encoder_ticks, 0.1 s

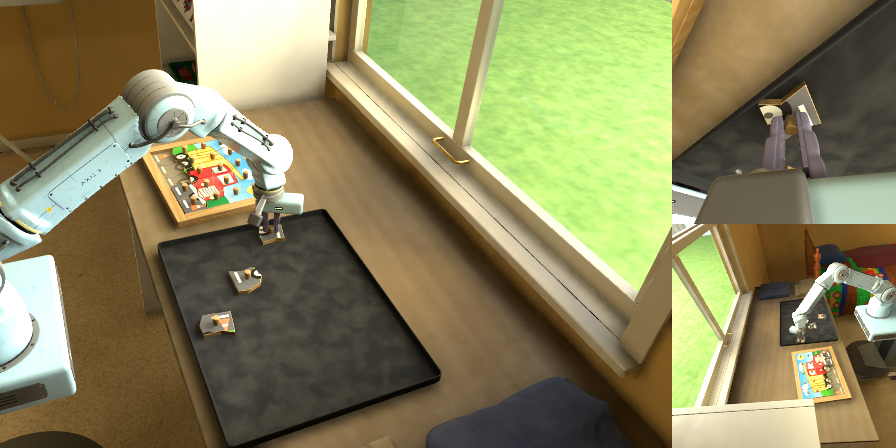R joints -9 55 12 81 -28 53 -53, 642 170 791, 0 0 -100, 90 -43 0, 13. Torso joints 469. Base. Camera 254 -912 1689, 37 70 -61, 91 -41 7
1944,2672,2188,2970,1728,2655,1449,13,469,0,0,2048

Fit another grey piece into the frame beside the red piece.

1944,2668,2188,2970,1728,2660,1447,9,469,0,0,2048
